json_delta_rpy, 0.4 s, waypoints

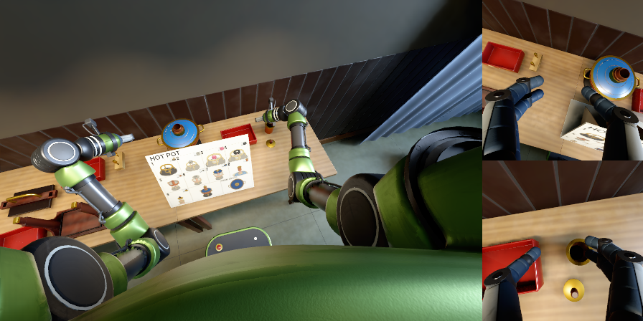R 690 -282 119, 56 0 -83, 0 -100 0, 68, tips 0 -43 146, 12 42 147, -12 42 147. L 542 351 322, 55 15 -82, 27 -96 0, 58, tips 0 38 146, 12 -37 147, -12 -37 147. Base. Camera 95 -14 907, 43 -10 -90, -22 -98 0

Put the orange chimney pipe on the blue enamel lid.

{"right": {"position": {"x": -1.3, "y": -31.3, "z": -22.3}, "rotation": {"roll": -0.3, "pitch": -0.8, "yaw": -1.2}, "thumb": {"thumb_x": 0.0, "thumb_y": 0.1, "thumb_z": 0.1}, "index": {"index_x": 0.0, "index_y": 0.4, "index_z": 0.0}, "middle": {"middle_x": 0.0, "middle_y": -0.4, "middle_z": 0.0}}, "left": {"position": {"x": 0.0, "y": 0.2, "z": 0.0}, "thumb": {"thumb_x": 0.0, "thumb_y": -0.3, "thumb_z": -0.4}, "middle": {"middle_x": 0.0, "middle_y": -0.4, "middle_z": 0.0}}}
